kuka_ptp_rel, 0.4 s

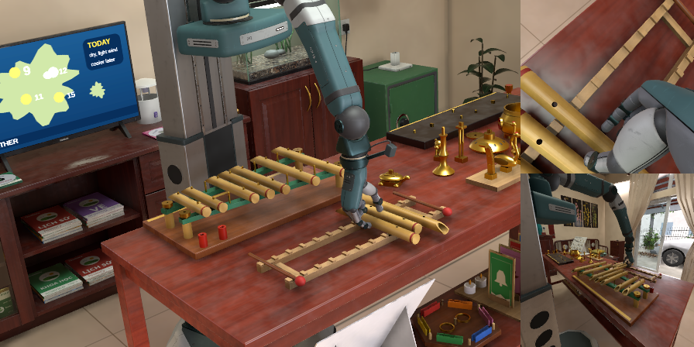R joints 21 83 67 31 83, 601 -172 827, 15 58 -80, -20 -77 -60, 19, tips 16 23 124, 15 70 125, 7 43 74. Torso joints 857. Base. Camera 1426 -1499 1551, -61 70 -36, 77 63 -10

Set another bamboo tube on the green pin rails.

PTP_REL {A1 -0.01, A2 1.44, A3 -1.35, A4 -0.08, A5 0.01}
GRIP(17.4)
SET_thumb({thumb_x -0.4, thumb_y 1.9, thumb_z 0.0})
SET_index({index_x 0.1, index_y -1.9, index_z 0.0})
